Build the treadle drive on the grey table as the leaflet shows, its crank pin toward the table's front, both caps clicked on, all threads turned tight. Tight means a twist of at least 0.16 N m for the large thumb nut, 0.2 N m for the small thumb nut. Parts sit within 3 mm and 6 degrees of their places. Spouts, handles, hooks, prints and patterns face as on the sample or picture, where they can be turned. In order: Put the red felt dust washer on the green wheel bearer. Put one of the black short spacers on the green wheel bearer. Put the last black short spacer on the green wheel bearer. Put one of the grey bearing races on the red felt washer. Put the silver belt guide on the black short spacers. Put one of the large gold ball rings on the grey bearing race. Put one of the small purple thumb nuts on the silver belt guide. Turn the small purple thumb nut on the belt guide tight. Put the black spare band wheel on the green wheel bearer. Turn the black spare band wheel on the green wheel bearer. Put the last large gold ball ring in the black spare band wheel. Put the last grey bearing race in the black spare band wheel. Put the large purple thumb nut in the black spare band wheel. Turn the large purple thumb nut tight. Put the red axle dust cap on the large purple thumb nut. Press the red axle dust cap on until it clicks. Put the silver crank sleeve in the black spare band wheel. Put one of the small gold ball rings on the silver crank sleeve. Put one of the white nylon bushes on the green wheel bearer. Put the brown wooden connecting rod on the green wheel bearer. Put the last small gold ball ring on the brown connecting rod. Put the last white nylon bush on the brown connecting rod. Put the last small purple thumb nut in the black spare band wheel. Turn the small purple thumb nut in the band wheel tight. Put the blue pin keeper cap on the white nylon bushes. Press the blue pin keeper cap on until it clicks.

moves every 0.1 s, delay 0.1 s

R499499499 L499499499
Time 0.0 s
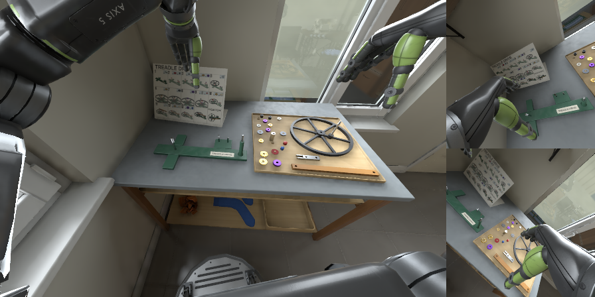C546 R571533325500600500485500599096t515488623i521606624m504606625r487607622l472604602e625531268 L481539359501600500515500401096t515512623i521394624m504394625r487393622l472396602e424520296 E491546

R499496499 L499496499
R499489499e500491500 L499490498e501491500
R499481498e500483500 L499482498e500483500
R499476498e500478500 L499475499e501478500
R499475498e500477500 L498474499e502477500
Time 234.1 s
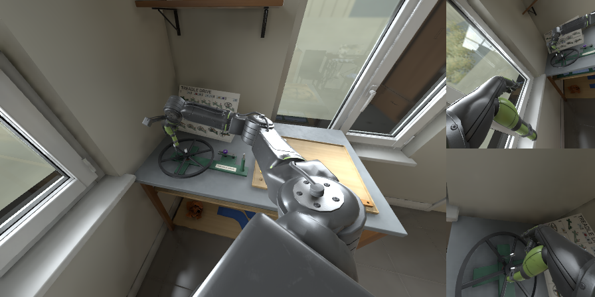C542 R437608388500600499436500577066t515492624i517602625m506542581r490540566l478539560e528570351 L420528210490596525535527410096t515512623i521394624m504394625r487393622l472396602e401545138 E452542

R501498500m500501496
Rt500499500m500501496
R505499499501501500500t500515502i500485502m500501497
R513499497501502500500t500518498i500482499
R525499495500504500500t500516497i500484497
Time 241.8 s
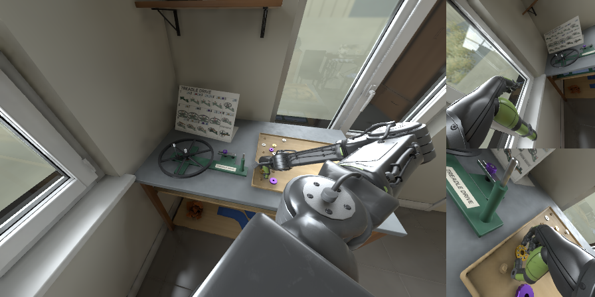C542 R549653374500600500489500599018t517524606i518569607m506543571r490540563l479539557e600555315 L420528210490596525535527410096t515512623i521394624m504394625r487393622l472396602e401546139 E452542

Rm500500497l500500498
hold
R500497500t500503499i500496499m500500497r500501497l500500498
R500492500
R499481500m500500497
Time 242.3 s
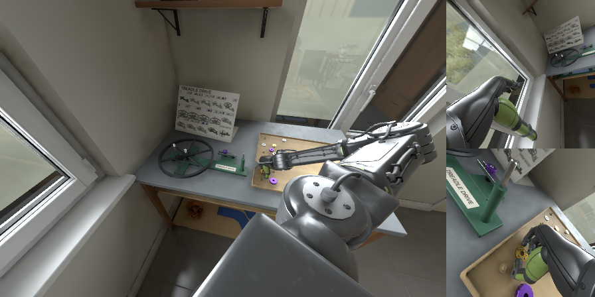C542 R549651374500600500489500599017t517524607i517568607m506544567r490541559l479540554e600554314 L420528210490596525535527410096t515512623i521394624m504394625r487393622l472396602e401546138 E452542

R499471500t500502499i500498499m500501499r499501499l500501499
R499460501m500501501r500501501l500501500
R498452501m500500502l500500501e508487481
R495448502e508488481
R491450503
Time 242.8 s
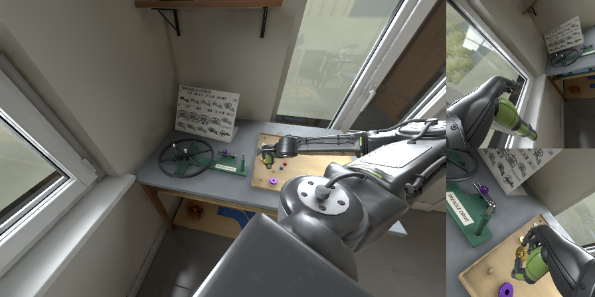C542 R549629374500600500489500599016t517525606i517568607m506544567r490542559l478540554e605547305 L420528210490596525535527410096t515512623i521394624m504394625r487393622l472396602e401545139 E452542

R480455506500501500500
R469463509499500500500i501497499
R459476511499494500500t500502499i501496499
R452487513500488500500t500503499m500500499r499500499l500501499
R449494514500488500500
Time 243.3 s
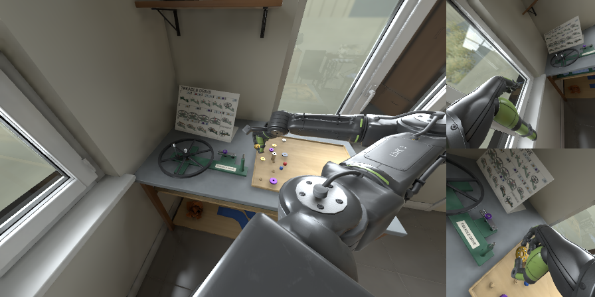C542 R534612378500600499483501599016t517525606i518568607m506544567r490542560l478540554e602547311 L420528210490596525535527410096t515512623i521394624m504394625r487393622l472396602e401545139 E452542

R449498513500491500500m500501498
R448500513500492500500i500496499
R448500513500492500500
R448500513500491500500
R449500513501491500500
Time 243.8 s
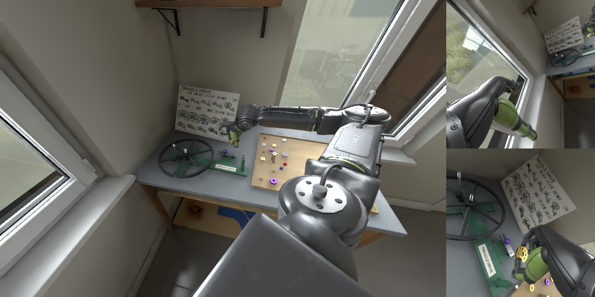C542 R503612385501600499464502593017t517525607i517568608m506545565r490542559l478541553e583554334 L420528210490596525535527410096t515512623i521394624m504394625r487393622l472396602e401545138 E452542

R449500513501492501500
R449500512500492501500i501495498r500500499l501500499e460507525
R449499512500492500500m500500499
R450499512501492500500r500501499
R452500511501491500500
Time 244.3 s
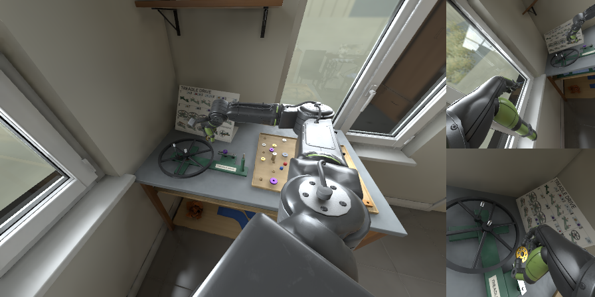C542 R478612391501600499451501587017t517525607i517568608m506545565r490542558l479541553e565558345 L420528210490596525535527410096t515512623i521394624m504394625r487393622l472396602e401545138 E452542

R455500511501490500500
R459505510500491501500
R465512509500494501500
R474521506501497500500e473507503
R483527504
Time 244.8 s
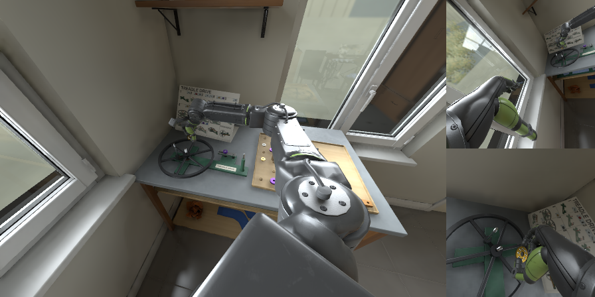C542 R455616397501600499438502579017t517525607i517568608m506545564r490543558l479541552e544562351 L420528210490596525535527410096t515512623i521394624m504394625r487393622l472396602e401545138 E452542

R492524502
R498519500
R501509499
R501502499
hold
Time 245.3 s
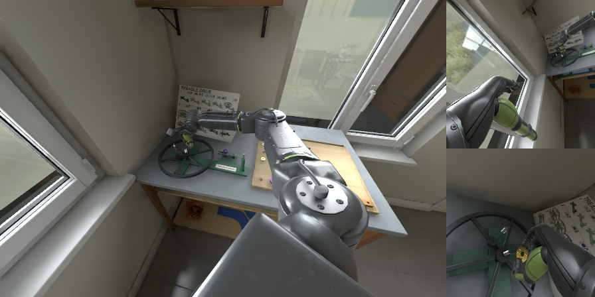C542 R451626398501600499438501579017t517525607i517568608m506545564r490543558l479541552e537566351 L420528210490596525535527410096t515512623i521394624m504394625r487393622l472396602e401545138 E452542

hold
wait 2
R502498499
hold
R502498499
hold
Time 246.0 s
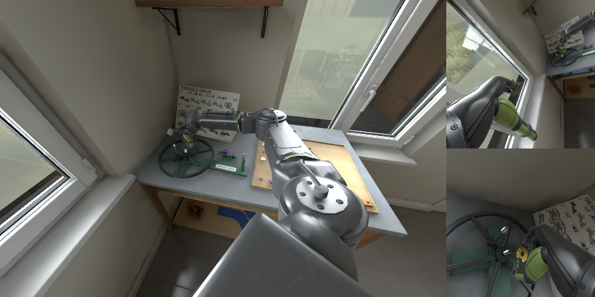C542 R452626398501600499438501579017t517525607i517568608m506545564r490543558l479541552e538566351 L420528210490596525535527410096t515512623i521394624m504394625r487393622l472396602e401545138 E452542

hold
hold
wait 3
R498499497500500498500
R495500495500500496500
R494500494500500495500
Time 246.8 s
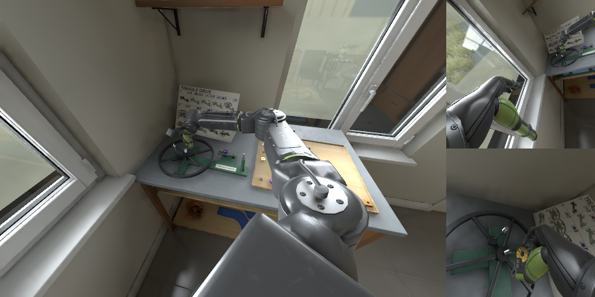C542 R451627397504600499438503579017t517525607i517568608m506545564r490543558l479541552e536566351 L420528210490596525535527410096t515512623i521394624m504394625r487393622l472396602e401545138 E452542

R494501494500500495500
R494501494500499495500
R495500495500500495500
R495500495499500495500
R496501496499500496500
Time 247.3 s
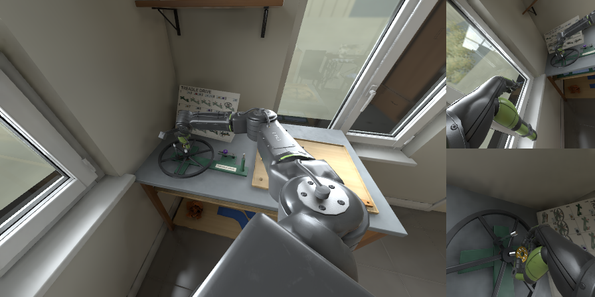C542 R448627394512599499439509578017t517525607i517568608m506545564r490543558l479541552e531566351 L420528210490596525535527410096t515512623i521394624m504394625r487393622l472396602e401545138 E452542

R498504498500500498500
R500507500
R501505500
R501502501
hold
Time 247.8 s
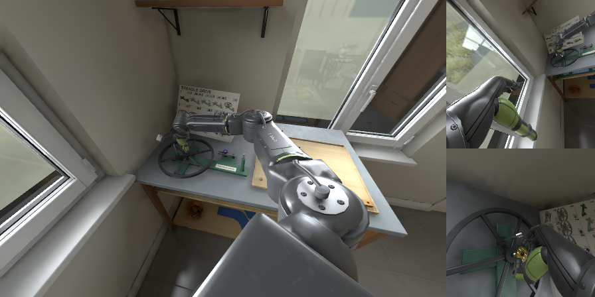C542 R447630394515599498439511578017t517525607i517568608m506545564r490543558l479541552e527567351 L420528210490596525535527410096t515512623i521394624m504394625r487393622l472396602e401545138 E452542

R501499500
R502499500
R503499499
R502499498
hold
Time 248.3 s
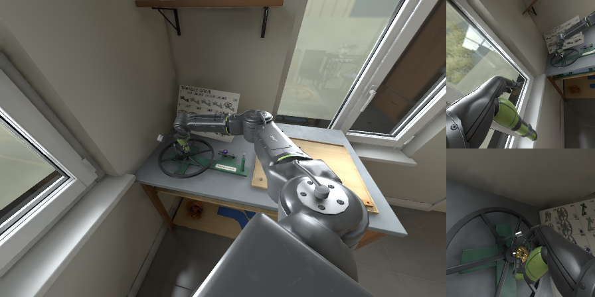C542 R448631394515599498439511578017t517525607i517568608m506545564r490543558l479541552e528567351 L420528210490596525535527410096t515512623i521394624m504394625r487393622l472396602e401545138 E452542

R499500499
hold
R499499500
R500499501
R500499501
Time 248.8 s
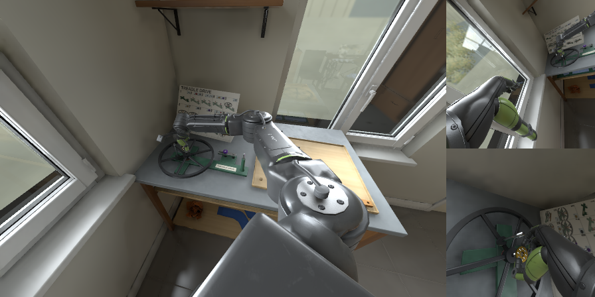C542 R447631394515599498439511578017t517525607i517568608m506545564r490543558l479541552e527567351 L420528210490596525535527410096t515512623i521394624m504394625r487393622l472396602e401545138 E452542

R501500501
Rt499504498
R502500500
R501500499
R501501499
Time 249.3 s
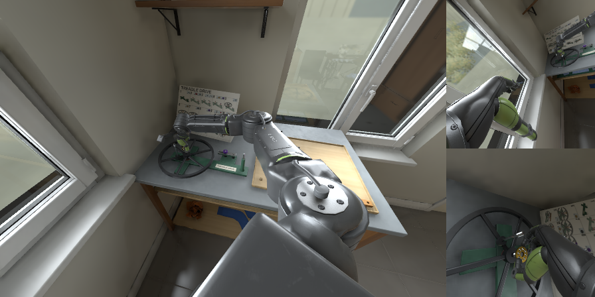C542 R447631394515599499439511578017t517524607i517567607m506545564r490543558l479541552e527567351 L420528210490596525535527410096t515512623i521394624m504394625r487393622l472396602e401545138 E452542

R501501499
hold
hold
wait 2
R501500499499500501500
R501501499498500503500
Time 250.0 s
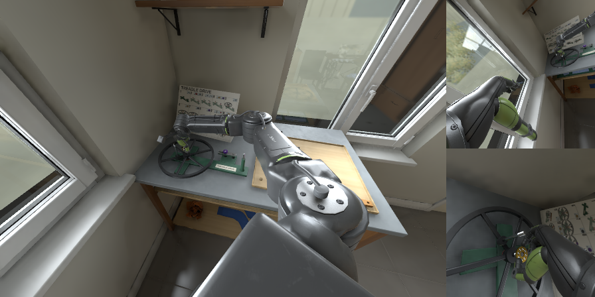C542 R447632394515599498439511578017t516525607i517568607m506545564r490543558l479541552e527568351 L420528210490596525535527410096t515512623i521394624m504394625r487393622l472396602e401545138 E452542

R502501500497501504500
R501501500497501504500
R501502500497500505500
R502502500497500505500
R502502500497501504500
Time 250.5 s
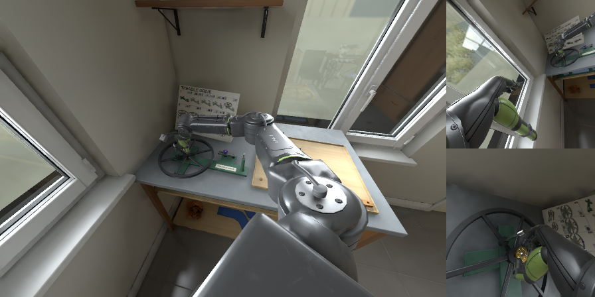C542 R447634394507599493438510578017t516525607i517568607m506545564r490543558l479541552e530569351 L420528210490596525535527410096t515512623i521394624m504394625r487393622l472396602e401545138 E452542

R501502500497501504500
R501505500497500503500e501500500
R501507500498500502500
R501509500
R501510499
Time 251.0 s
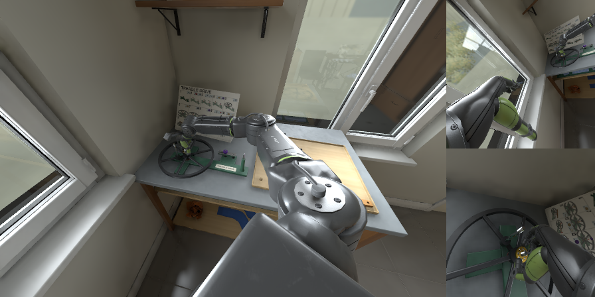C542 R447636394502599488439511578017t516525607i517568607m506545564r490543558l479541552e531570351 L420528210490596525535527410096t515512623i521394624m504394625r487393622l472396602e401545138 E452542

R501506499
hold
hold
R501504499t499503498i500497499
R501503499t500501500i500499500m500500501
R501501500t500499500i500501500
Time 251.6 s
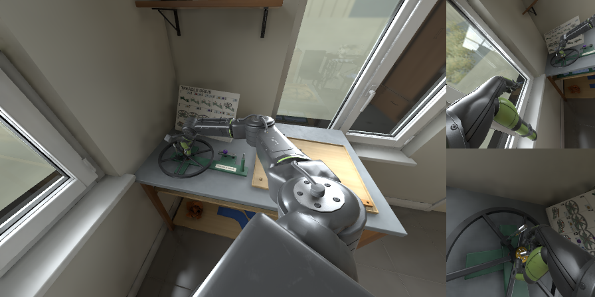C542 R447638394502599488439511578017t517524607i517567607m506545563r490543558l479541552e530571351 L420528210490596525535527410096t515512623i521394624m504394625r487393622l472396602e401546138 E452542

R500499500t500496500i500503500
R500491500t499494501i499506500
R500482499t499493500i499508500m500500502r500498503l500498502
R501472499t499496499m500498508r500499504l501497503
R501466499r500500504l500499505
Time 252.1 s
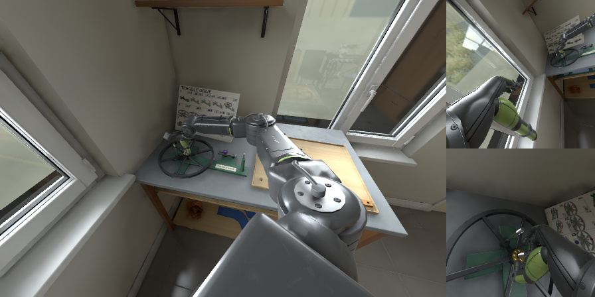C542 R447633394502599488439511578027t516518608i516574608m506545564r490541559l478540553e531568351 L420528210490596525535527410096t515512623i521394624m504394625r487393622l472396602e401545138 E452542

R501471500t500500499m500499508r500500504l500500504
R500479500r500500503
R500490499m500500503
Rr500500502l501500502
R501499500
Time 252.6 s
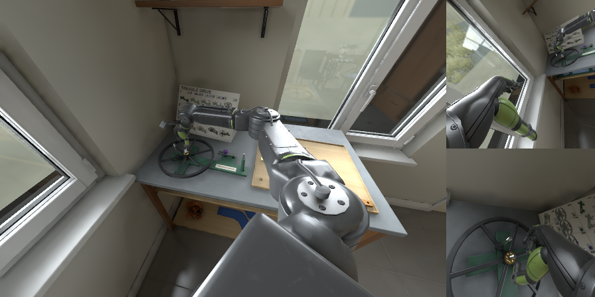C542 R447622394502599488438511578028t516517606i516576608m506544573r490541564l478539558e532565352 L420528210490596525535527410096t515512623i521394624m504394625r487393622l472396602e401545138 E452542

Rr500499501
Rr500499501
Rt501498504i500503506m500500504
Rt504491512i501512514m499505522
Rt500482517i503522517m498528544
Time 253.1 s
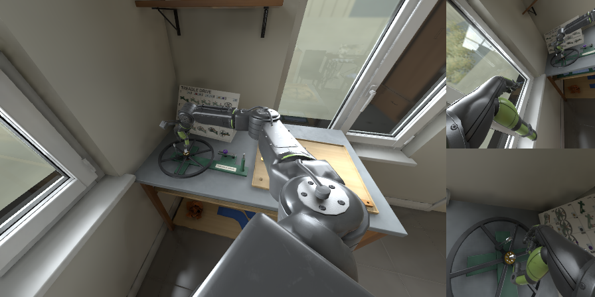C542 R447622394502599488438511578033t517515611i516581614m506543581r490540566l479539560e532565352 L420528210490596525535527410096t515512623i521394624m504394625r487393622l472396602e401545138 E452542

Rt498476513i506523511m499552545
Rt498480505i506516502m500553528
Ri505507499m502539508
Rt499495498m502519500
hold
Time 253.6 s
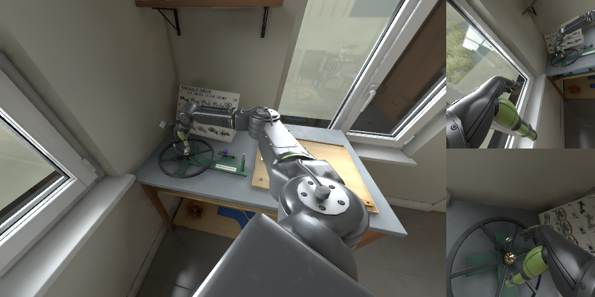C542 R447622394502599488438511578096t516490623i523606624m505602626r490540566l479539560e532565352 L420528210490596525535527410096t515512623i521394624m504394625r487393622l472396602e401545138 E452542

Rt499499500
R505499499t500516502i500485501m500488500
R513499500501501500500t500518502
R524499501t500515501i500487500m500488500
R536498501501502501500t500509500i500489500m500488500e532494499
